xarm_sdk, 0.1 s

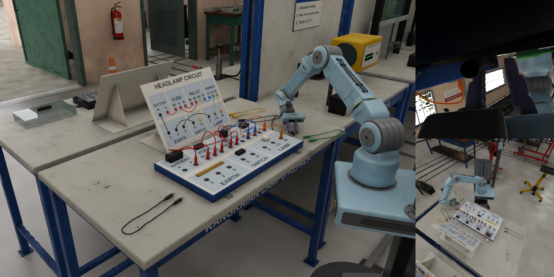R 372 -314 -12, -27 76 -58, -94 -35 -1, 23. Base. Camera 335 1231 666, 24 -87 -43, -96 -27 0
arm.set_servo_cartesian([372.4, -314.0, -11.6, -178.8, 54.3, -68.8])
arm.set_gripper_position(267)
base.move(0.0, 0.0, 0.0)

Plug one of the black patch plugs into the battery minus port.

arm.set_servo_cartesian([371.2, -313.6, -16.6, -178.9, 54.2, -68.8])
base.move(0.0, 0.1, 0.0)
